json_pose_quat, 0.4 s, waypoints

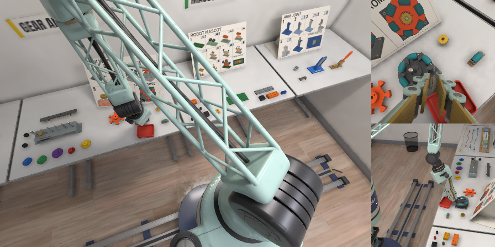R 617 253 83, 40 -7 -91, -74 -61 -28, 16. Camera 43 189 919, 47 -16 -87, -32 -95 0
{"arm": {"position": [0.617, 0.253, 0.083], "rotation": [0.060, -0.875, 0.437, -0.198], "gripper": 0.016}}

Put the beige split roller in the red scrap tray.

{"arm": {"position": [0.579, 0.265, 0.084], "rotation": [-0.028, -0.934, 0.327, -0.141], "gripper": 0.012}}
